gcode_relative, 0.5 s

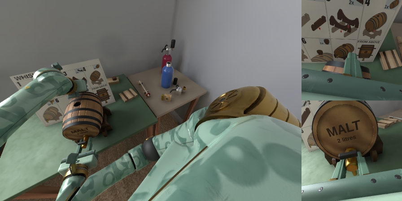R 483 2 850, 83 -50 -26, -52 -85 -2, 25. L 684 -119 962, 60 -34 -73, -51 -86 -2, 0. Base. Head -48 47. Camera 145 -60 1311, 46 -51 -73, -75 -66 0

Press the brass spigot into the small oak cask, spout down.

T1 G91 G1 X12.4 Y-7.3 Z-0.2 A0.0 B0.0 C0.0 S14.9
T2 G91 G1 X-5.0 Y3.5 Z-4.7 A-0.2 B-0.3 C0.0 S0.0
